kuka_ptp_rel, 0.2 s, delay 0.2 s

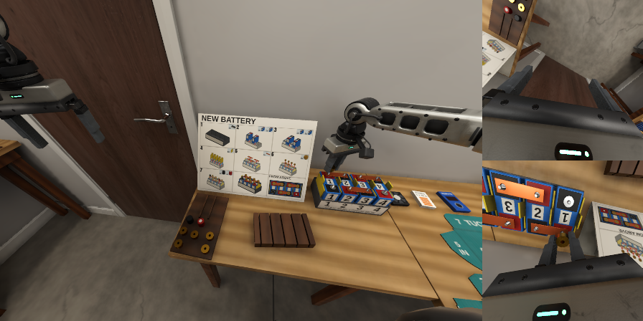R joints 91 65 -104 87 -88 78 -165, 462 -397 135, 0 0 -100, -11 99 0, 23. L joints 106 52 -91 82 -82 103 -149, 490 320 322, 0 0 -100, 0 100 0, 110. Torso joints 454. Base. Camera 122 -14 533, 73 -13 -67, -17 -98 0

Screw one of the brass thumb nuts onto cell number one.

R: PTP_REL {A1 -0.58, A2 -0.13, A3 -0.11, A4 -0.36, A5 -0.12, A6 -0.64, A7 -0.19}
R: GRIP(12.7)
L: PTP_REL {A1 -0.02, A2 -0.03, A3 -0.01, A4 -0.06, A5 -0.01, A6 -0.01, A7 -0.03}
